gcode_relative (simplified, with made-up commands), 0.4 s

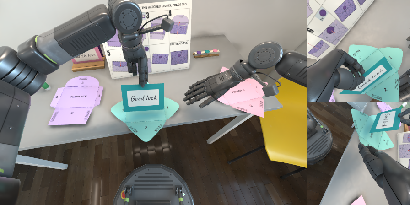R 425 -238 60, 0 -17 -99, -2 99 -17, 30, tips 56 103 75, 27 144 97, 5 154 102, -18 145 97, -40 123 85. L 456 38 138, -57 -4 -82, -82 4 57, 0, tips 15 -41 124, 23 -54 126, 6 -51 123, -10 -43 56, -22 -41 51. Base. Head 0 49. Camera 147 -2 494, 53 0 -85, 0 -100 0

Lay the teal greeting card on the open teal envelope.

T1 G91 G1 X0.0 Y0.0 Z0.0 A0.0 B0.0 C0.0 S29.9
T2 G91 G1 X7.7 Y1.2 Z-38.7 A-2.9 B14.1 C-1.2 S0.0
